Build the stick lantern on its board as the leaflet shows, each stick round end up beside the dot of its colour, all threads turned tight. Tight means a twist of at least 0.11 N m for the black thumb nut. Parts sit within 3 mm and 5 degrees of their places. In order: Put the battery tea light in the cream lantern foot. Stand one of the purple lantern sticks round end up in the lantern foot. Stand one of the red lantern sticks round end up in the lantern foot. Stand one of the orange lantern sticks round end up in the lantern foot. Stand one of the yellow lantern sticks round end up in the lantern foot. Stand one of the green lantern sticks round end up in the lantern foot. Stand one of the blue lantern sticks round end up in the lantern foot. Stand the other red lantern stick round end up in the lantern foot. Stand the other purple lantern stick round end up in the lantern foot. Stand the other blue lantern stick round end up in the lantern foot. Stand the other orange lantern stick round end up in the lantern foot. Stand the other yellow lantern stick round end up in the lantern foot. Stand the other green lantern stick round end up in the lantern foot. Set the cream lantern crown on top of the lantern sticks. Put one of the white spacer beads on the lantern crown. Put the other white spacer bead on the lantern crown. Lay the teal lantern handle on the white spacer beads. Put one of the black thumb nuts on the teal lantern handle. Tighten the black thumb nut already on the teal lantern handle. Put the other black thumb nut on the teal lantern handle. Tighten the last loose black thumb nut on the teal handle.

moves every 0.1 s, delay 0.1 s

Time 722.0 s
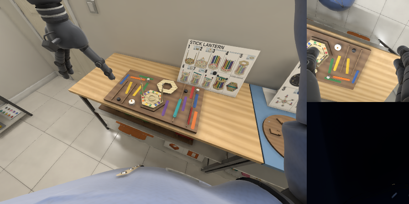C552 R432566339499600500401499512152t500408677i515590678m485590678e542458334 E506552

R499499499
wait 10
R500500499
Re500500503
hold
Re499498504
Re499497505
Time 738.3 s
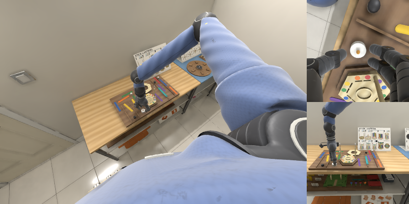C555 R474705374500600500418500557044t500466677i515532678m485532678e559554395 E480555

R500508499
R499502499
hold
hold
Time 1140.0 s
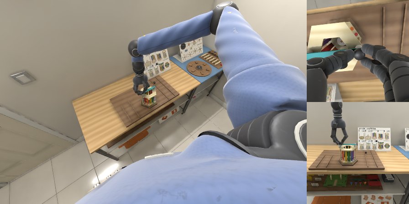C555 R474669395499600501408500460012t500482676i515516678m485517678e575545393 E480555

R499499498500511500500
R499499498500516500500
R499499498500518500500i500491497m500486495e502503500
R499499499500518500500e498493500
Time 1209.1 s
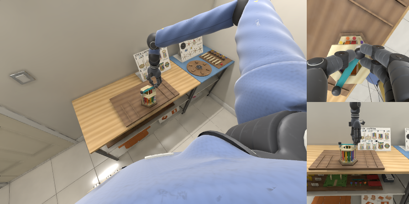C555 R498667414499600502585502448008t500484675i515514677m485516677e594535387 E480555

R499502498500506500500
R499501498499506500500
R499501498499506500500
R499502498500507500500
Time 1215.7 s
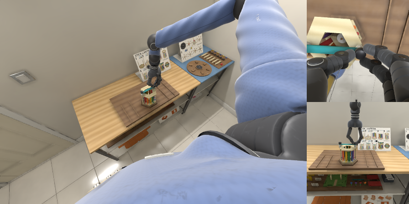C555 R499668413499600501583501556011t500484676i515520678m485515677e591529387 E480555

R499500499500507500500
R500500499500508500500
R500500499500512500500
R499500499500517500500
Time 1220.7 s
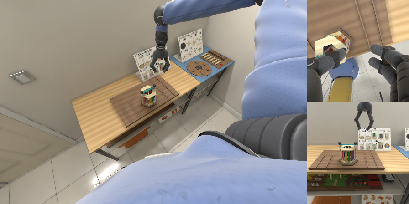C555 R510640427499600501598501520048t500464677i515534678m485534678e602516381 E480555

done
